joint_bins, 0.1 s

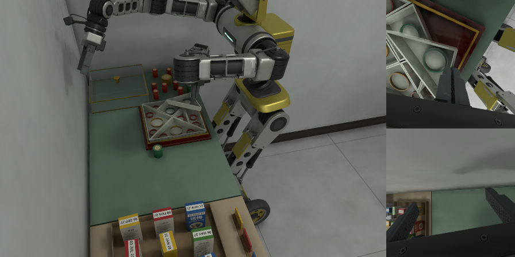R joints 105 4 -84 46 92 -66 44, 659 31 1125, 50 40 -77, 9 -91 -41, 110. L joints 97 -2 -108 122 80 -75 -141, 239 -41 854, 13 1 -99, -99 -7 -13, 2. Torso joints 376. Base. Camera 618 1032 1720, -24 -69 -68, -94 33 0

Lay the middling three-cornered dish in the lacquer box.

128 128 128 128 128 128 128 255 126 122 127 125 126 129 121 0 128 128 128 128
